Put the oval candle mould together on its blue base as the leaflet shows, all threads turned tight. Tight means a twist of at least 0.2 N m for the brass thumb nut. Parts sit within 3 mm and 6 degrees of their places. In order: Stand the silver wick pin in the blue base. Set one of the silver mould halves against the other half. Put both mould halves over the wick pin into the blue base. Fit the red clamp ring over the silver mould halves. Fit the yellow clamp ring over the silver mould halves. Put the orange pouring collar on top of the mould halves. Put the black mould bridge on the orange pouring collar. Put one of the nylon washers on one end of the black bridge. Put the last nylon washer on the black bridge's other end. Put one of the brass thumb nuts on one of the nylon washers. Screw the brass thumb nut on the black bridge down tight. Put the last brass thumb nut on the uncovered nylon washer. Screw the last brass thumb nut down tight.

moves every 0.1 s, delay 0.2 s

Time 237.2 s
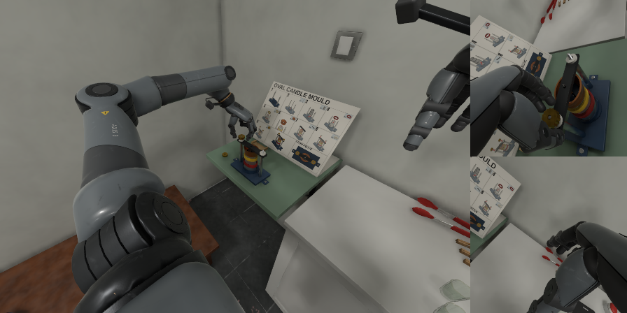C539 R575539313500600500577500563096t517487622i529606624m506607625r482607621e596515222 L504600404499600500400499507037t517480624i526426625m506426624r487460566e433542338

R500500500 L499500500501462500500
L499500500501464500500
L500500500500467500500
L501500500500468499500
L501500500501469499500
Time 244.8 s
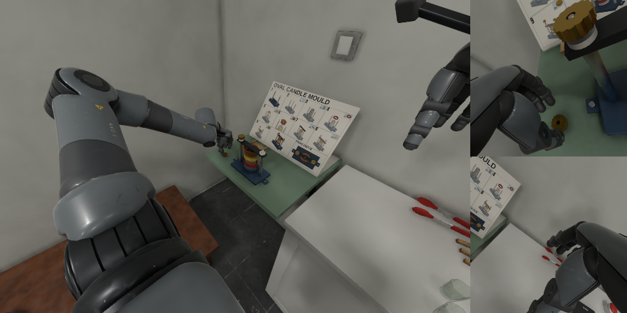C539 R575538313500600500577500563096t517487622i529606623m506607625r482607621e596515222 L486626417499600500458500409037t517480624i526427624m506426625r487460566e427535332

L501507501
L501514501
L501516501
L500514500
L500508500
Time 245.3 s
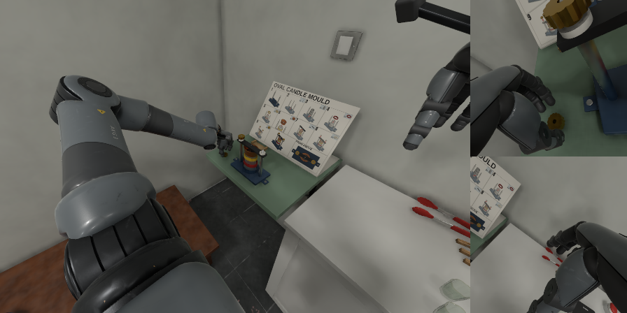C539 R575538313500600500577500563096t517487622i529606624m506607625r482607621e596515222 L486630418499600500458500409037t517480624i526427624m506426625r487460566e427538333

hold
hold
Lt500497500i500501500m500503500
Lt500495500i500504500m500505500
Lm500505500
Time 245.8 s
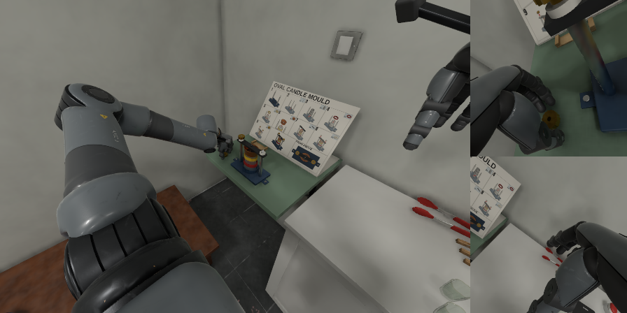C539 R575538313500600500577500563096t517487622i529606624m506607625r482607621e596515222 L486633418499600500458500409037t517480624i526427624m506426625r487460566e426542333

Lt500496500i500504500m500505500
Lt500496500i500504500m500505500
Lt500496500m500505500
Lt500496500i500503500m500505500
Lt500501500i500503501m500500499
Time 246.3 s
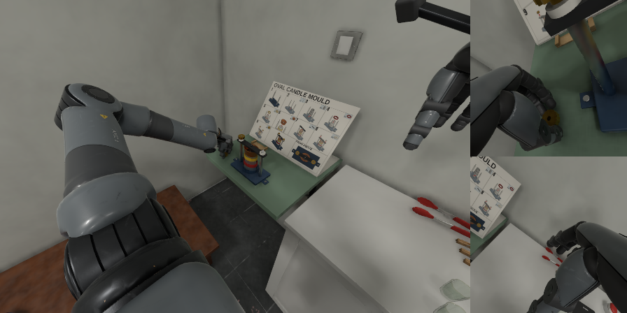C539 R575538313500600500577500563096t517487622i529606623m506607625r482607621e596515222 L486633418499600500458500409024t517474624i525433624m506434625r487460566e426542333

Li500503501m500499500
Li500504500
Li499507500
Lt500498499i500502499m500501499
Lt500493499i500503499m500503499r500500499
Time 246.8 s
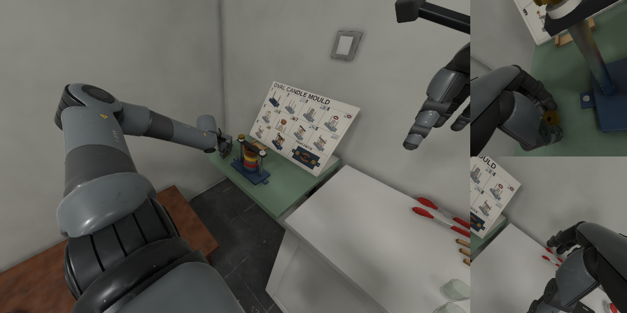C539 R575538313500600500577500563096t517487622i529606624m506607625r482607621e596515222 L486633418499600500458500409023t517475624i525437625m506434625r487460566e426542333

Lt501491499m500503499r500500497
Lt501492499
Lt501492498i500504499m500503499r500500497
Lr500500497
hold
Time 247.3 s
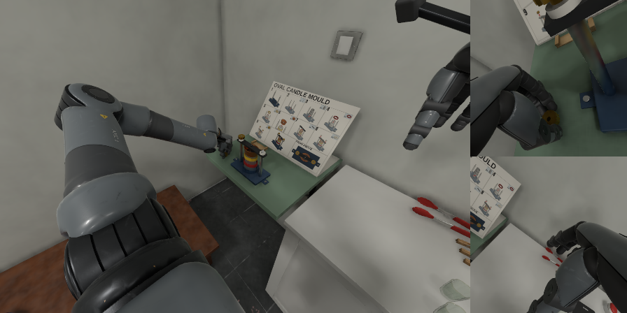C539 R575538313500600500577500563096t517487622i529606624m506607625r482607621e596515222 L486633418499600500458500409020t517473624i525437625m506435624r487460563e426542333

Lr500500497
L500498499
L500489499r500499497
L502477498500499500500
L506465494500496500500
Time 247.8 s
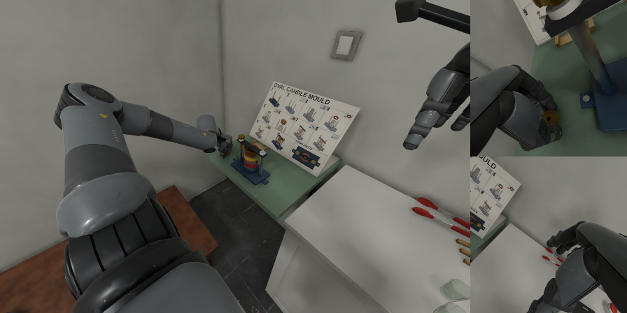C539 R575538313500600500577500563096t517487622i529606624m506607625r482607621e596515222 L486632417499600500458500409020t517473623i525437625m506435624r487459560e426541333

L510457490500493500500r500499499
L512453488500492500500
L512454487499491500500t501492498i500506498m500504498r500499499e513462484
L513454488499491500500t501491498m500505498e512466483
L513454487500491500500t501490498
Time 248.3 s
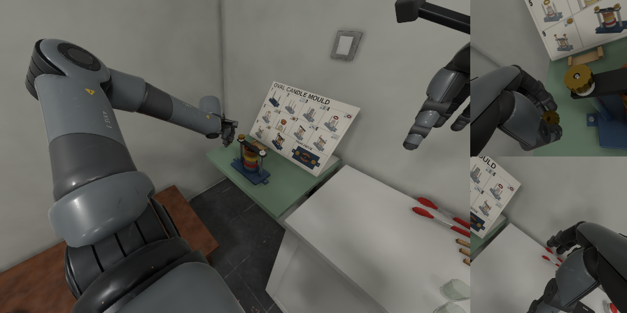C539 R575538313500600500577500563096t517487622i529606624m506607625r482607621e596515222 L491611413500600501468500405020t517473623i525437625m506435624r487458557e430524328

L516457484500490500500
L521462480499489501500e501489490
L527474474499488501500e497500499
L533488469500487500500
L536499467500487500500
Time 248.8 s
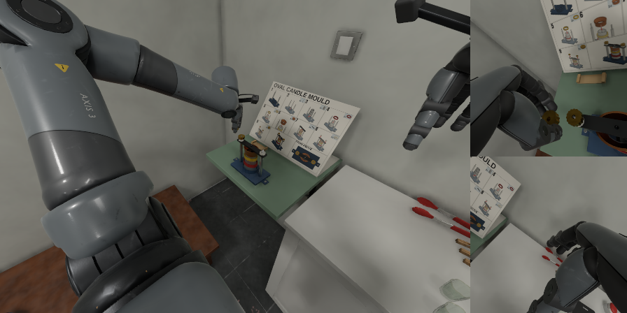C539 R575539313500600500577500563096t517487622i529606623m506607625r482607621e596515222 L500588404500600500487500401020t517473623i525438625m506436624r486457557e435510320

L535505466500487500500e515506514
L534508468500487500500e526495509
L532512470500489500500e531494508
L523515478499493500500e523500509
L512515488499496500500e512504508
